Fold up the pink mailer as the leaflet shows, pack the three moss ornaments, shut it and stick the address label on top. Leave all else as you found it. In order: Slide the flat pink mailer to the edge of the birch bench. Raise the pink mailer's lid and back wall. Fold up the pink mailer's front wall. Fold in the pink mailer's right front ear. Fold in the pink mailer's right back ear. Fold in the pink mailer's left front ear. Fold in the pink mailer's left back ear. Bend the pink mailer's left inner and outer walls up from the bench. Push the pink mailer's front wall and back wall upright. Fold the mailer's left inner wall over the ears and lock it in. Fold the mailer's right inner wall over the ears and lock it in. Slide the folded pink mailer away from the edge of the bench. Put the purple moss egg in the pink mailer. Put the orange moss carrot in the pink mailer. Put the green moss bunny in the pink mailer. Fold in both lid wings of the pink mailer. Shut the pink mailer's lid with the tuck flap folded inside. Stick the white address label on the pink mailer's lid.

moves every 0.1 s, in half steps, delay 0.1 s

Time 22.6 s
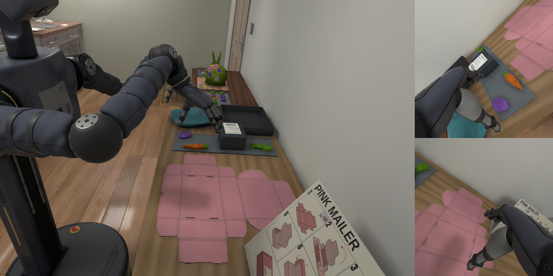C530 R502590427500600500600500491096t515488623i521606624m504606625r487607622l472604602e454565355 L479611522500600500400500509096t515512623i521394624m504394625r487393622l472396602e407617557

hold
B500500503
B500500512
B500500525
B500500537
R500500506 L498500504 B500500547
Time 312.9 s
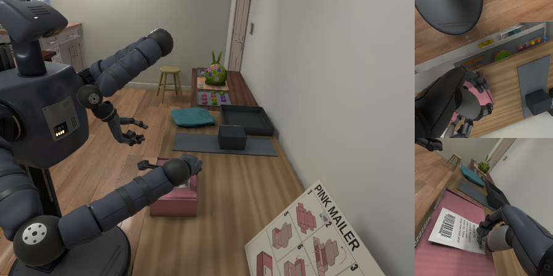C530 R494639423508594534519465592002t515539624i524555626m506556625r490540567l479539560e428616336 L451616455588530538530405504030t515475624i523430625m506430625r490460566l479461560e463543487

hold
hold
hold
L504502498
hold
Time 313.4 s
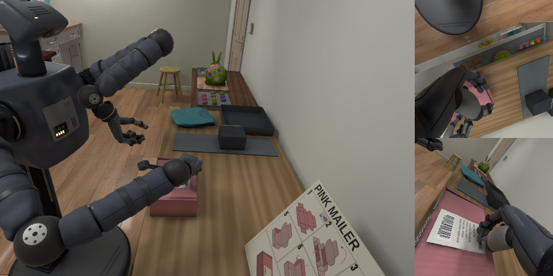C530 R494639423508594534519465592002t515539624i524555626m506556625r490540567l479539560e428616336 L452616455588530538531405504030t515475624i523430625m506430625r490460566l479461560e463543487

hold
hold
R498502494
R494486494
R476486496
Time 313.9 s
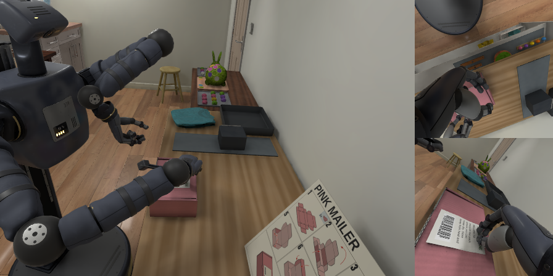C530 R494638422507594534519465592006t515534625i524555626m506556625r490540567l479539560e428615335 L452616454588530538531405504030t515475624i523430625m506430625r490460566l479461560e463543487

R460496497t500493500
R460506497t500503499 L498500500
R470514498t501512498
R486524501t502514498
R496530502t503513498
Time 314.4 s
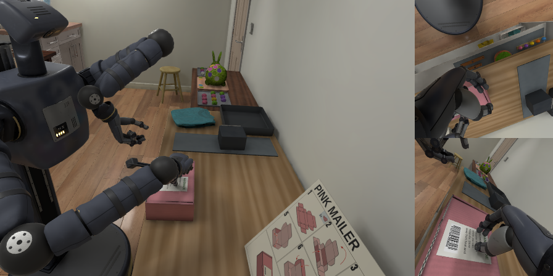C530 R486638421508594533519466592016t512525626i524555626m506556625r490540567l479539560e423616330 L452616454588530538531405504030t515475624i523430625m506430625r490460566l479461560e463543487

R500526500t503508499
R500516500
R500494502t501496502
R494476502t501494503e504482494
R478476501t500494502
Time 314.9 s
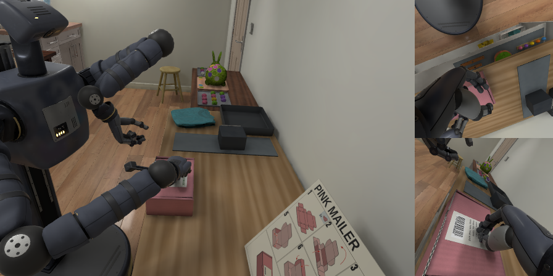C530 R485640421507594533519466592000t516543623i524555626m506556625r490540567l479539560e422617330 L452616454588530538531405504030t515475624i523430625m506430625r490460566l479461560e463543487

R460488497t499497501
R460506497
R472516498
R486524499
R496526502
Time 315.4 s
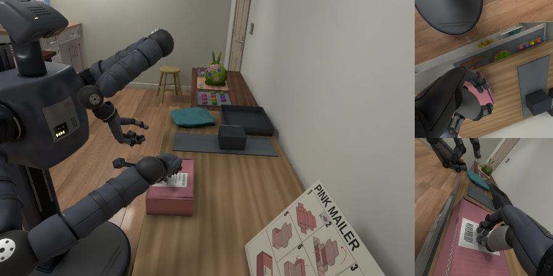C530 R478638421507594533519466592003t515538625i524555626m506556625r490540567l479539560e418616326 L452616454588530538531405504030t515475624i523430625m506430625r490460566l479461560e463543487

R500520502
R500514500
R500494502t500492502
R500470500t500489502i500502499m500501500
R499440490500504500500
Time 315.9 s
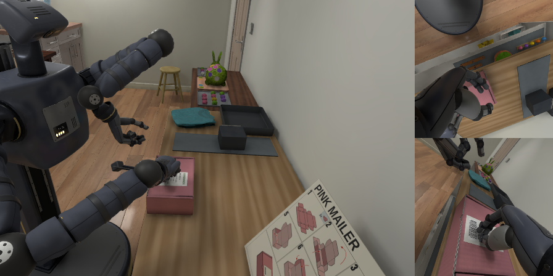C530 R476640421507594533519466592000t515542623i524555626m506556625r490540567l479539560e418617326 L452616454588530538531405504030t515475624i523430625m506430625r490460566l479461560e463543487

R494424474498508500500i500504500m500503500e494454476
R485436449496516502500t500497500i500505500m500505500
R481454427496522504500i500505500m500505500
R480464416496526502500t500495500i500507500m500507500
R480466416496526502500t500497500i500504500m500503500
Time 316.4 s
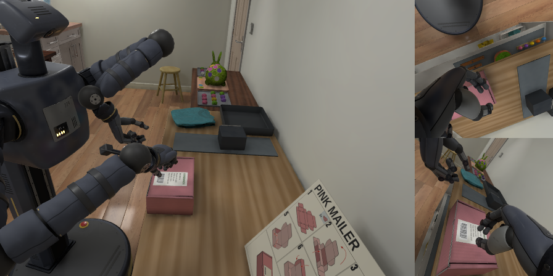C530 R474624410510595530530468590014t515532625i524560625m506561625r490540567l479539560e412607318 L452616454587530538531405504030t515475624i523430625m506430625r490460566l479461560e463543487

R477466418496526504500t500492500i500508500m500508500
R477466418496526504500t500497500i500503500m500503500
R479466418494526502500t500491500i500509500m500509500
R481468425494524502500e434466474
R487480453498514502500
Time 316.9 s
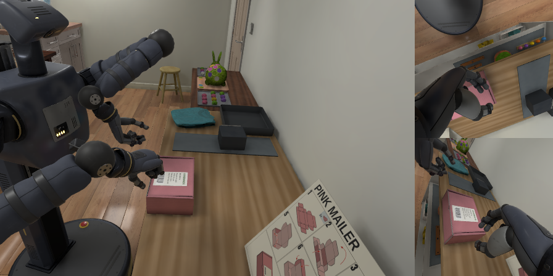C530 R469615386515596523553473580029t515525625i524569625m506569625r490540567l479539560e393599306 L452616454588530538531405504030t515475624i523430625m506430625r490460566l479461560e463543487

hold
hold
hold
hold
hold
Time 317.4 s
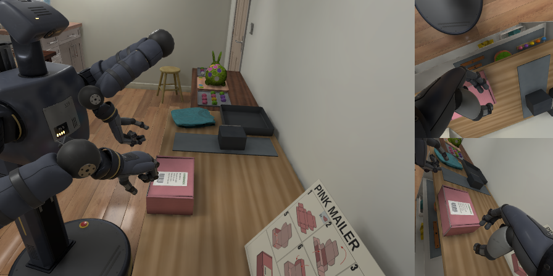C530 R467612380516596521558474577040t515520625i524574625m506574625r490540567l479539560e387596305 L452616454587530538531405504030t515475624i523430625m506430625r490460566l479461560e463543487

R500500500
hold
hold
hold
hold
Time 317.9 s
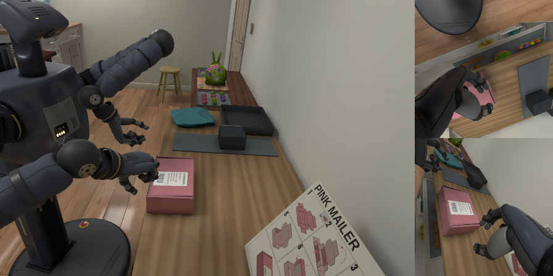C530 R467612380516596521558474577040t515520625i524574625m506574625r490540567l479539560e387596305 L452616454587530538531405504030t515475624i523430625m506430625r490460566l479461560e463543487

hold
hold
hold
hold
hold
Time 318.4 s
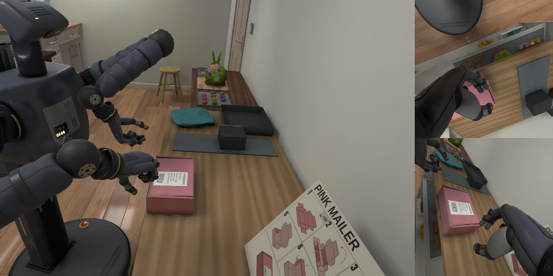C530 R467612380516596521558474577040t515520625i524574625m506574625r490540567l479539560e387596305 L452616454588530538531405504030t515475624i523430625m506430625r490460566l479461560e463543487

done
